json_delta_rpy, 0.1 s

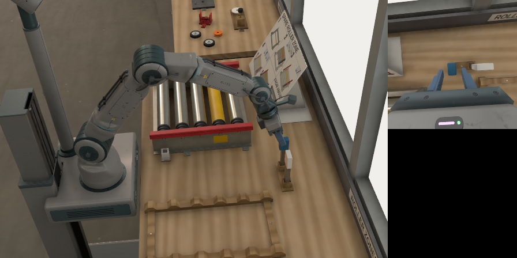R 683 -5 160, 36 1 -93, 1 -100 0, 44. Base. Camera 392 -1305 1367, 0 75 -66, 100 -6 -7

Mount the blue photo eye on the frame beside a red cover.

{"arm": {"position": {"x": 2.9, "y": 0.4, "z": -8.8}}}
